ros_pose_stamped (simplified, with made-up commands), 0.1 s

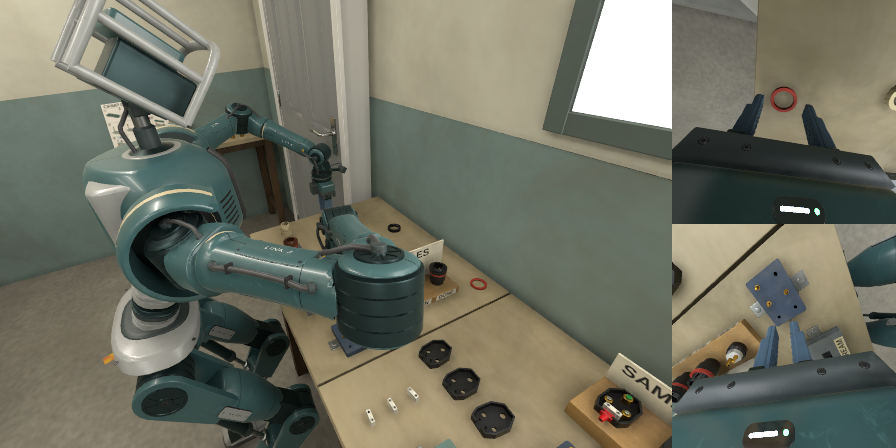R 306 -213 71, -1 -3 -100, -94 35 0, 18. L 463 265 33, 0 0 -100, -5 -100 0, 54. Base. Camera 103 -684 598, 33 79 -53, 90 -43 -8
right_pose: {position: {x: 0.3060, y: -0.2128, z: 0.0706}, orientation: {x: 0.571, y: -0.821, z: 0.009, w: 0.014}}
right_gripper: {position: 0.0176}
left_pose: {position: {x: 0.4629, y: 0.2650, z: 0.0330}, orientation: {x: -1.000, y: 0.025, z: -0.001, w: 0.000}}
left_gripper: {position: 0.0544}
base: {forward: 0.0000, left: 0.0000, turn_left: 0.000}

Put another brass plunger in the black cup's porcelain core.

right_pose: {position: {x: 0.3098, y: -0.2429, z: 0.0616}, orientation: {x: 0.571, y: -0.821, z: 0.002, w: 0.000}}
left_pose: {position: {x: 0.4628, y: 0.2651, z: 0.0330}, orientation: {x: -1.000, y: 0.025, z: -0.001, w: 0.001}}
base: {forward: -0.0002, left: 0.0000, turn_left: 0.000}
